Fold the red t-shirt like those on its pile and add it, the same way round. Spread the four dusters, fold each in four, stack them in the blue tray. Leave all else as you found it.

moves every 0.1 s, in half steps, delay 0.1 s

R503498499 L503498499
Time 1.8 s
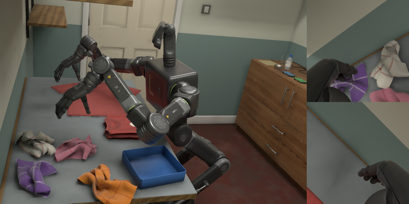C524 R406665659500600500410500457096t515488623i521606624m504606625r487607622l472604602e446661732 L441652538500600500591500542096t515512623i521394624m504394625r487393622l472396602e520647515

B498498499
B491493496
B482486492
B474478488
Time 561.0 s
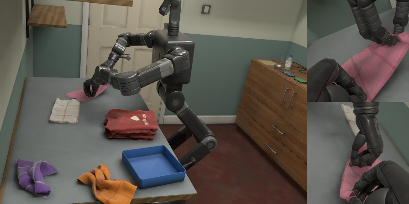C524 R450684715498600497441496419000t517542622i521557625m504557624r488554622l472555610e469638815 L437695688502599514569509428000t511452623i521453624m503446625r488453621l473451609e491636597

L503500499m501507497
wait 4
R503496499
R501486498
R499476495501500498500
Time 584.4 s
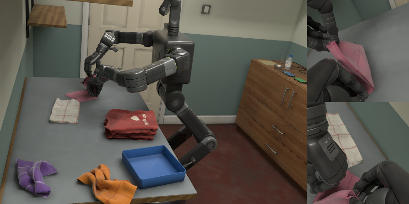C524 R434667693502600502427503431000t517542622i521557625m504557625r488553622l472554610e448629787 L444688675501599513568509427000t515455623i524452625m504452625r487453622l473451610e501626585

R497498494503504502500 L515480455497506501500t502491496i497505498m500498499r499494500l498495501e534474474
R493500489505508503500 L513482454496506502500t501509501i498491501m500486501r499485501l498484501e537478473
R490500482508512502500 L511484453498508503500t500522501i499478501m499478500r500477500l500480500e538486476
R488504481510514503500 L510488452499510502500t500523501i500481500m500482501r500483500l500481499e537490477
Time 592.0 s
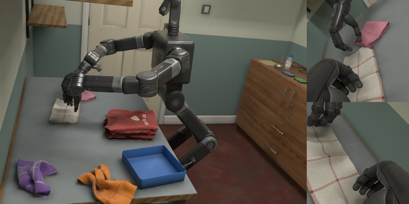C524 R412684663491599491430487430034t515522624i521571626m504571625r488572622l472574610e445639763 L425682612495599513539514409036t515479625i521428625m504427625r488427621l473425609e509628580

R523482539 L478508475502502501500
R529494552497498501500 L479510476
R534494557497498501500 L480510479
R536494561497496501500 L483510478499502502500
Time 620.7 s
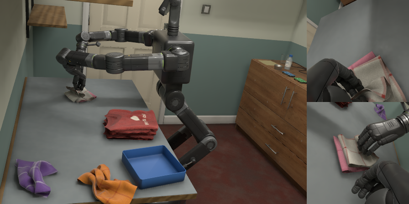C524 R409678731500600494507494400020t515530625i521564625m504564625r488565622l473567610e461629809 L415687677492599491433488427001t517457622i521441625m504442624r488446622l473443609e469626637

L492500486500498500500
L495508492
L498512496
L502508497502500501500
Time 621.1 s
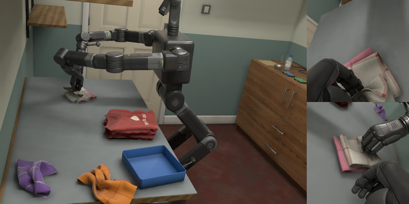C524 R409678731500600494507494400020t515530625i521564625m504564625r488565622l473567610e461629809 L412687674492599491434488426001t517457622i521441625m504442624r488446622l473443609e469626640

L504502498
hold
hold
L503498499
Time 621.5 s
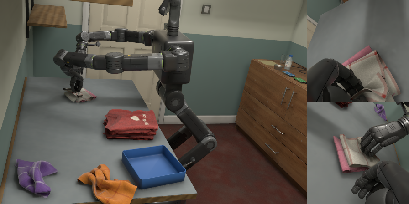C524 R409678731500600494507494400020t515530625i521564625m504564625r488565622l473567610e461629809 L412688674492599491434488426001t517457622i521441625m504442624r488446622l473443609e469627640

hold
hold
hold
L502498497501498498500t500491496i499508497m500503499r500499500
L502500497502496497500t499498499i500504499m500501500r500496500l500497500
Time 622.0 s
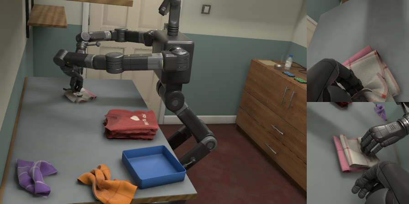C524 R409678731500600494507494400020t515530625i521564625m504564625r488565622l473567610e461629809 L412688674492599491435488425001t517457622i521441625m504442624r488445622l473443609e469627641

L502500497t498510502i500497500m500495501r500491500l500493500
L502500497501498498500t498510502m500496500r500493500l500493500
L500500496503496499500t498517502i500490500m500491500r500491500l500490500
L502500497504496498500t499506501i500497500m500498500r500498500l500497500
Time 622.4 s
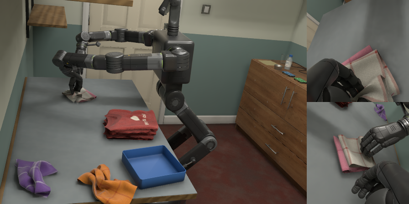C524 R409678731501600494507494400020t515530625i521564625m504564625r488565622l473567610e461629809 L412689674494600492436490424016t515468624i521437625m504437625r488437622l473435609e469628643

L502498497504496498500t500507500i500494500m500494500r500494500l500493500
L502498497t500502500i500498500m500498500r500497500l500497500
L500498496501496498500t500507500i500492500m500492500r500492500l500492500
L502498497502496497500t500502500i500498500m500498500r500498500l500498500
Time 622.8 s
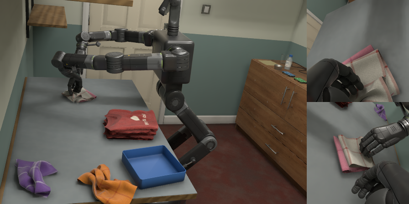C524 R409678731500600494507494400020t515530625i521564625m504564625r488565622l473567610e461629809 L411689673496600494438493422029t515475624i521431625m504431625r488431622l473429609e469628645

L502496497504496498500t500507500i500494500m500494500r500494500l500493500
L502496497t500503500i500498500m500498500r500498500l500498500
L502496497t500506500i500495500m500495500r500494500l500495500
L503492499500498500500
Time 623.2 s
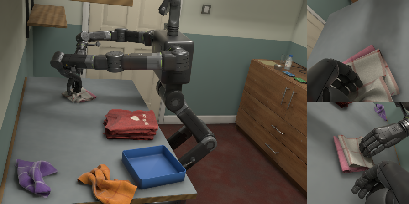C524 R409678731501600494507494400020t515530625i521564625m504564625r488565622l473567610e461629809 L411689673497600496439495421039t515480624i521426625m504426625r488426622l472424609e469628649

L503482499
L504470498500496500500
L506462497500492500500
L509458493500488500500
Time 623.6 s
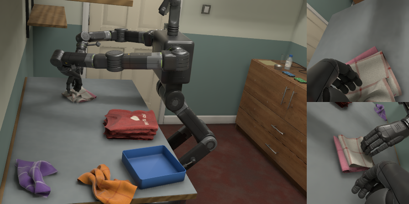C524 R409678731501600494507494400020t515530625i521564625m504564625r488565622l473567610e461629809 L411684673498600495442495419044t514483624i521424625m504424625r488423622l472422609e469626643

L512456491502486501500
L513456489503484499500
L517458487503482499500e513480438
L520458486503482499500
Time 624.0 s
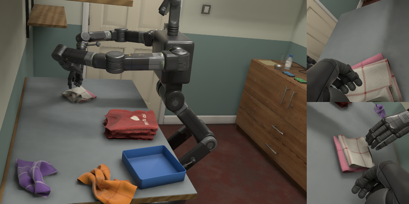C524 R409678731501600494507494400020t515530625i521564625m504564625r488565622l473567610e461629809 L413676671498600496451496413044t514483624i521424625m504424625r488423622l472422609e471623630

L524464484503484499500
L521472484501488498500
L513482489
L506492497500498500500
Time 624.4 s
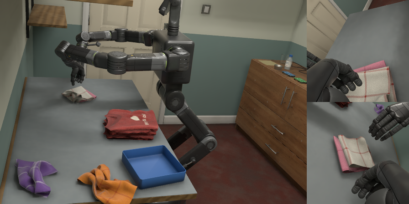C524 R410678731500600494507494400020t515530625i521564625m504564625r488565622l473567610e461629809 L416670668499600496459496409044t514483624i521424625m504424625r488423622l472422609e474620620

hold
hold
hold
L506496501502492501500t501505500i500494500m500494500r500495500l500494500
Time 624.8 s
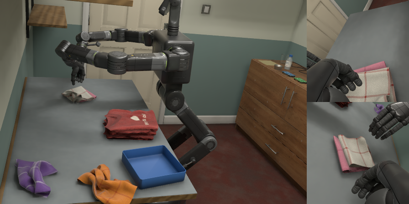C524 R409678731501600494507494400020t515530625i521564625m504564625r488565622l473567610e461629809 L416670669499600496459496409044t514483624i521424625m504424625r488423622l472422609e474621620

L509494505502484501500t501506500i500493500m500493500r500494500l500493500
L511492509502480501500
L513492510500480500500t500503500
L513492510500480500500
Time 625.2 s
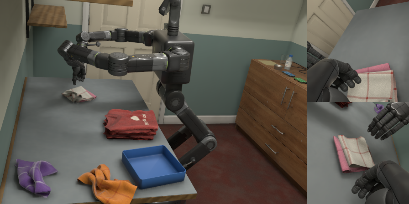C524 R409678731501600494507494400020t515530625i521564625m504564625r488565622l473567610e461629809 L418669670499600497469497405056t515488624i521417625m504417625r488417622l472415609e475621616

L512492512502478501500
L512492512502476501500
L514492511503474499500
L514492511503472499500e513490475
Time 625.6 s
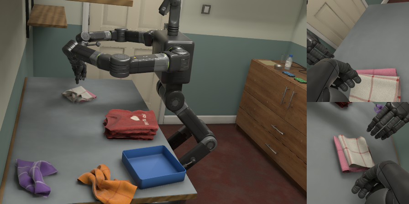C524 R409678731501600494507494400020t515530625i521564625m504564625r488565622l473567610e461629809 L420668673500600497487497401057t515489624i521417625m504417625r488417622l472415609e479621610

L513492513502472501500
L513492513502472501500
L513494513502470501500
L513494513502470501500
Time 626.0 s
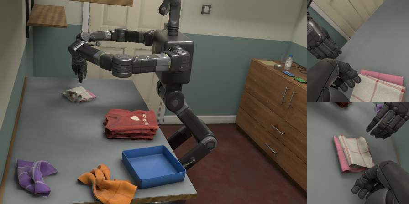C524 R409678731501600494507494400020t515530625i521564625m504564625r488565622l473567610e461629809 L422667676500600498507498400057t515489624i521417625m504417625r488417622l472415609e482618604

L513494513502470501500
L513494513502468501500
L512496512502466501500
L512496512502466501500e510476487
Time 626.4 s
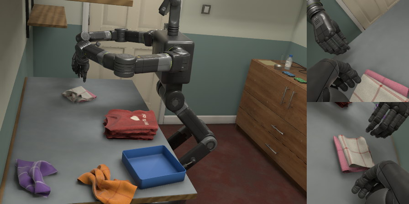C524 R409678731501600494507494400020t515530625i521564625m504564625r488565622l473567610e461629809 L424667679500600499530499404057t515489624i521417625m504417625r488417622l472415609e484616601

L510496511503466499500e508474491
L509496512503466499500
L507498511502464501500
L507498509501464503500
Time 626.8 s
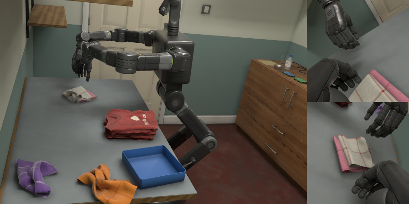C524 R409678731501600494507494400020t515530625i521564625m504564625r488565622l473567610e461629809 L426666681500600500549500413057t515489624i521417625m504417625r488417622l472415609e485612599

L507498509501464503500
L507498509502464501500
L507500511502464501500e497472510
L506502510501464503500e491480515
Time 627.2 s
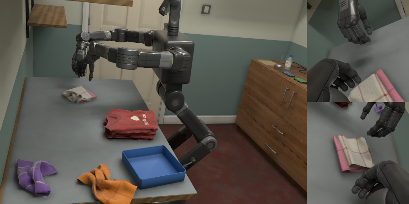C524 R409678731501600494507494400020t515530625i521564625m504564625r488565622l473567610e461629809 L427667683499600501572501430057t515489624i521417625m504417625r488417622l472415609e486606600

L506502510499462502500e490484517
L506504510500462500500
L506500510501464503500
L507508509501464503500
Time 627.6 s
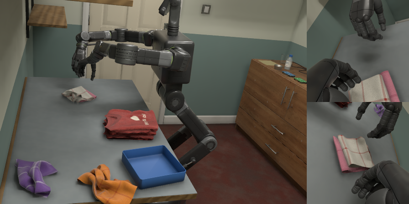C524 R409678731501600494507494400020t515530625i521564625m504564625r488565622l473567610e461629809 L427668686497600500587502451057t515489624i521417625m504417625r488417622l472415609e484604603

L506506510501462503500
L504506509501462503500
L504506509501464503500
L505508508501464503500e481500533
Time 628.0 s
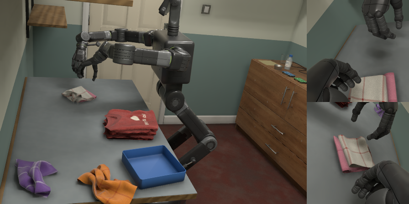C524 R409678731501600494507494400020t515530625i521564625m504564625r488565622l473567610e461629809 L428669688495600499597504475057t515489624i521417625m504417625r488417622l472415609e480606608

L505508508501466503500
L503508506501466503500
L501510505502466501500
L501510505502466501500
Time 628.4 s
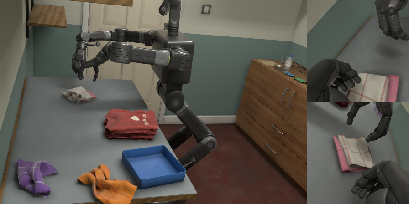C524 R409678731500600494507494400020t515530625i521564625m504564625r488565622l473567610e461629809 L428671689494600499600506500057t515489624i521417625m504417625r488417622l472415609e477607614

L503510506501466503500
L503510506499468502500
L502510504499468502500
L501510503499468502500e486508536
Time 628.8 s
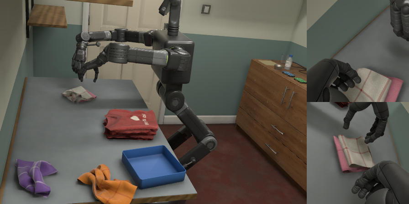C524 R409678731501600494507494400020t515530625i521564625m504564625r488565622l473567610e461629809 L428674690494600498598507520057t515489624i521417625m504417625r488417622l472415609e474609620

L501512503501470503500e487506539
L501514503499472502500
L501516503499472502500
L499518502499472502500
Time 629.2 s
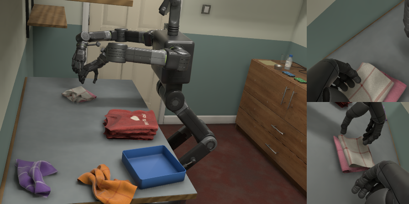C524 R409678731501600494507494400020t515530625i521564625m504564625r488565622l473567610e461629809 L427677691493600496590508543057t515489624i521417625m504417625r488417622l472415609e471611629

L500520500499474502500
L500522500499476502500
L500522500499478502500
L500514500499486502500
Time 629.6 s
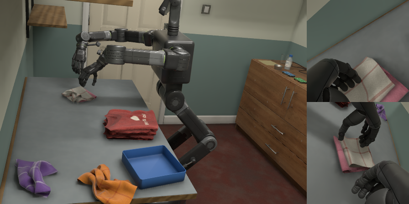C524 R409678731501600494507494400020t515530625i521564625m504564625r488565622l473567610e461629809 L427681692493600494582509556057t515489624i521417625m504417625r488417622l472415609e470615633

hold
hold
hold
L503506499500492500500
L500514500499484502500
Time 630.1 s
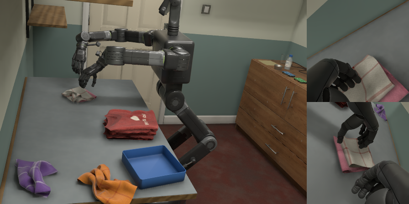C524 R409678731500600494507494400020t515530625i521564625m504564625r488565622l473567610e461629809 L427683691492599494580510560057t515489624i521417625m504417625r488417622l472415609e469617636

L499520502499480502500e498536520
L498516499499482502500e500540516
L501510498
hold
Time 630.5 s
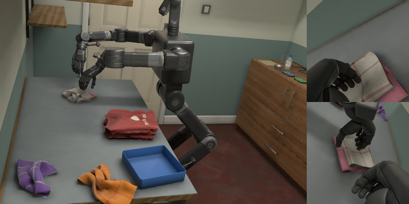C524 R409678731501600494507494400020t515530625i521564625m504564625r488565622l473567610e461629809 L426686692493599492572511568057t515489624i521417625m504417625r488417622l472415609e469623639

L504498498500498500500
hold
L503498499
L503502499
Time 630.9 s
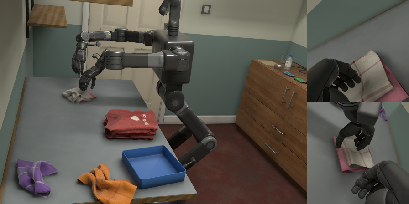C524 R409678731500600494507494400020t515530625i521564625m504564625r488565622l473567610e461629809 L426687692493599492570511570057t515489624i521417625m504417625r488417622l472415609e469623639

L504508500e502514497
L504514500503500499500e503524495
L505518499e505532496
L504518498503500499500e505530496
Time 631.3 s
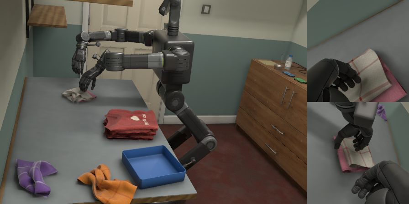C524 R409678731501600494507494400020t515530625i521564625m504564625r488565622l473567610e461629809 L427689692493600493571510570057t515489624i521417625m504417625r488417622l472415609e469628639

L503518499e505530499
L503518499e505528499
L501516498e505524499
L501512498e504520500
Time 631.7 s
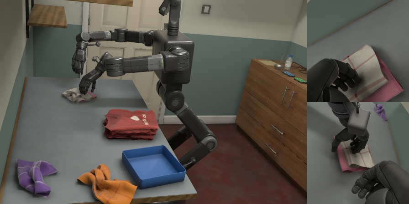C524 R409678731500600494507494400020t515530625i521564625m504564625r488565622l473567610e461629809 L427693692494600494571509570057t515489624i521417625m504417625r488417622l472415609e470633638

hold
L503500499
hold
hold
Li500500501
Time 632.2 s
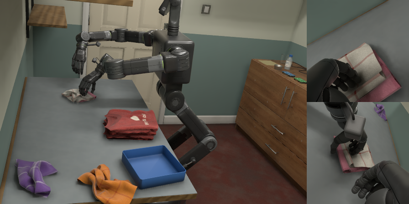C524 R409678731501600494507494400020t515530625i521564625m504564625r488565622l473567610e461629809 L427694692493600494571509570057t515489624i521417625m504417625r488417622l472415609e471635638

L503500499
L504502498
L504504498
L501504498
L501502498
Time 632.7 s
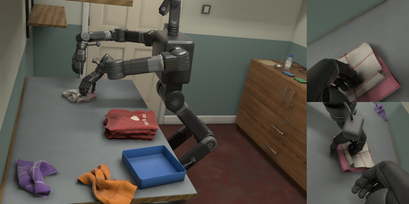C524 R410678731500600494507494400020t515530625i521564625m504564625r488565622l473567610e461629809 L427695692493600494571509570058t515489624i521417626m504417625r488417622l472415609e471635638

L503500499501500498500
Li500501499
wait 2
Li499501500m500501501
hold
L502502497504500498500
L502504497506500494500
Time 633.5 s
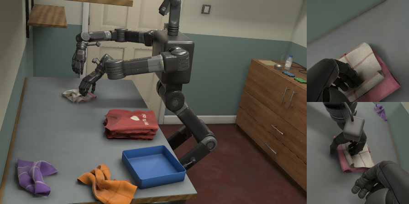C524 R409678731500600494507494400020t515530625i521564625m504564625r488565622l473567610e461629809 L427695692494600494571509570057t515489624i520417625m504417626r488417622l472415609e471635638

hold
hold
L503504499t500499500i500501500m500501500r500502500l500502500
L501504498t500495500i500503500m500502500r500506500l500506500
L500502496t500498500i501502500r500502500l500501500
